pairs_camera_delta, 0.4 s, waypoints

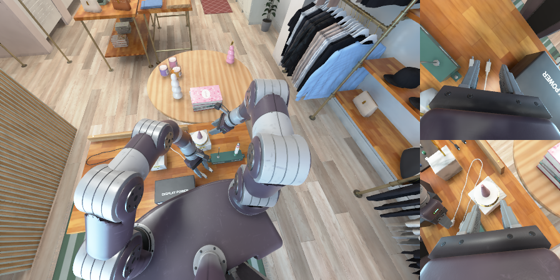R 17 -61 836, -59 25 77, 28 -83 48, 45. L -36 162 832, 36 73 59, -67 64 -38, 45. Base. Camera 1669, 0 -51 -86

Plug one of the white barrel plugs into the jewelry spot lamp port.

L: position x=-3 y=+8 z=+18 rotation rx=-0.1 ry=+0.4 rz=-0.3 grip=-8 | base forward=+0 left=+0 turn_left=+0.0
